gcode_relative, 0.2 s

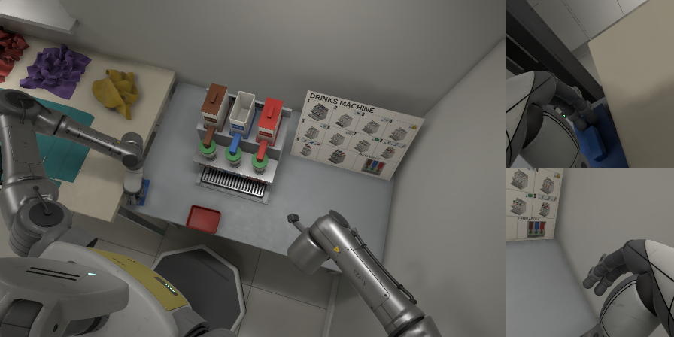R 475 -330 342, 0 0 -100, 82 -57 0, 66, tips 12 9 134, 26 92 136, 7 92 135, -11 43 71. L 291 358 28, 0 0 -100, 90 44 0, 54, tips 13 -16 134, 26 -86 135, 7 -86 135, -11 -44 71. Base. Camera 259 -214 1271, 27 18 -94, 55 -83 0

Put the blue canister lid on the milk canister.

T1 G91 G1 X0.0 Y0.0 Z0.0 A0.0 B0.0 C0.0 S66.5
T2 G91 G1 X0.0 Y0.0 Z0.0 A0.0 B0.0 C0.0 S44.0
T2 M100 (thumb) 0.6 -3.5 0.0
T2 M100 (index) 0.0 2.5 0.0
T2 M100 (middle) 0.0 4.3 0.0
